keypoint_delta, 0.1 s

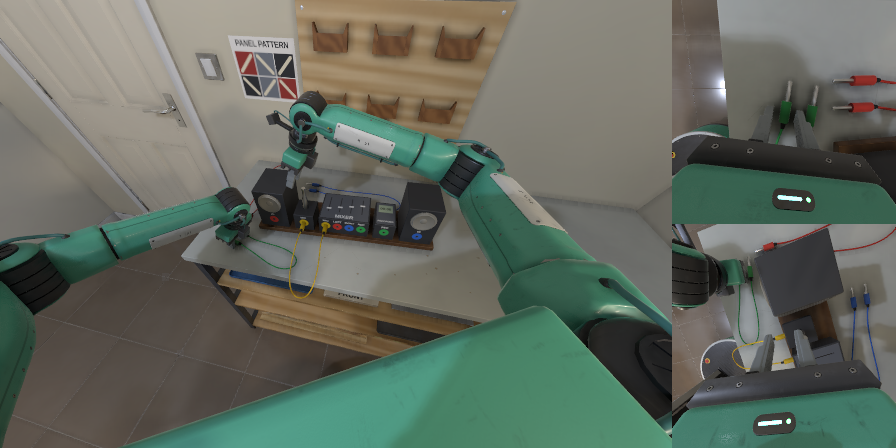R -124 402 533, -31 94 11, 32 0 95, 31. L -344 613 470, -31 94 13, 39 0 92, 32. Base. Camera 634, 0 75 67, 100 0 0

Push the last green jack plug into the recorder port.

R500500500 L499504501 B500500500
